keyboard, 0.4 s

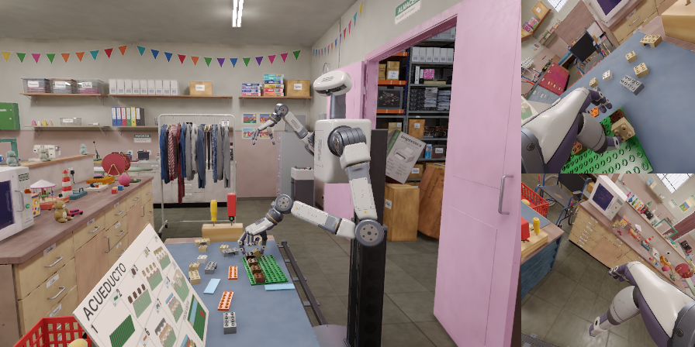R 19 70 1882, 0 100 0, -100 0 -7, 96, tips 15 -12 123, 21 106 124, 4 106 125, -13 107 122, -28 104 102. L -30 465 1193, -11 99 -3, 98 11 17, 56, tips 15 -11 124, 24 -82 126, 6 -82 126, -10 -40 66, -21 -39 60. Base. Camera 522, 0 13 99, 100 0 0

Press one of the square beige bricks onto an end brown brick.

L> d6 r4 w1 k1 j4
